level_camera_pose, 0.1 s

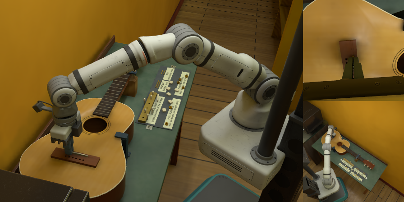R -215 818 799, 0 100 0, 25 0 97, 2. Base. Camera 940, 3 61 79, 100 -5 0
R446704450500600500525500597002 B500500500

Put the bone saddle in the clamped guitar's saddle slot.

R446705450500600500525500597000
